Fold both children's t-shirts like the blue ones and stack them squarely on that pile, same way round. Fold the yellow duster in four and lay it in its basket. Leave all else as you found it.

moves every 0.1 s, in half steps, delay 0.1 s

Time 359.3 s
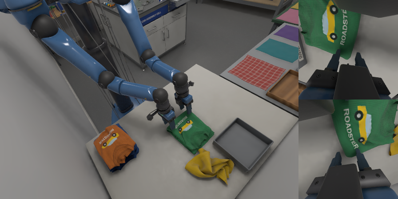C551 R496691346513598484560479423048e416629391 L522692369513598484440521577048e471640446

R498510504 L499526502
R498494504 L499508502
R499496502
R500506500
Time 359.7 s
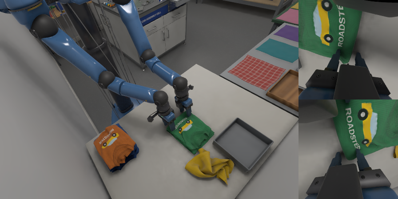C551 R495695347513598484560479423048e416630391 L522698369513598484440521577048e471640446

R501508498
R502506496500500500496 L500504500502500501495
R502506496
R504504497500500500491 L501504498500500500490
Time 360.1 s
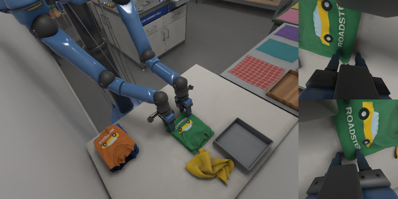C551 R495696347513598484560479423048e416629391 L522698369513598484440521577048e471640446

R504500497 L503504495
R503500495500500500488 L503502495500500500494
R503502495 L505504496
R505502496500500500493 L504504497500500500494
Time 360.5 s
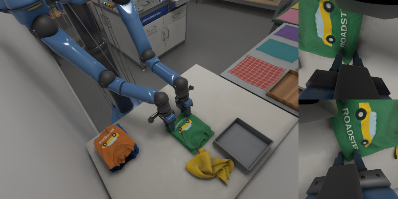C551 R496697346513598484560479423034e417628390 L522698368513598484440521577033e472640445

R504502497 L504502497
R502502496499500502496 L502504496502500501495
R503504495 L502504496
R505504496502500501494 L502506496500500500494
